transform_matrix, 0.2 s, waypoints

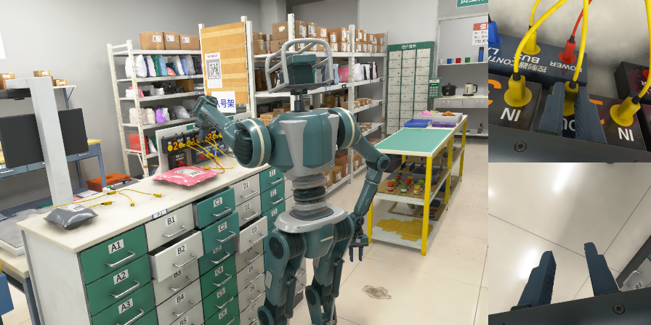R 92 -379 584, -1 -1 -100, 44 90 -1, 34. L 669 151 1191, 35 16 -92, -41 91 1, 13. Base. Camera -1088 857 1515, 85 -46 -24, -49 -87 -6
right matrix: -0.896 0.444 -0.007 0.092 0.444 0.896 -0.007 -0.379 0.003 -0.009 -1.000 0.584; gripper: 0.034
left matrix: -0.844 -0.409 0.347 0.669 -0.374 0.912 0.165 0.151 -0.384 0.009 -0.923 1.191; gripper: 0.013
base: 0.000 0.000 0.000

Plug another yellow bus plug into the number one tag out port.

right matrix: -0.896 0.444 -0.009 0.093 0.444 0.896 -0.007 -0.379 0.005 -0.010 -1.000 0.584
left matrix: -0.829 -0.409 0.381 0.684 -0.370 0.912 0.175 0.157 -0.419 0.004 -0.908 1.191; gripper: 0.000
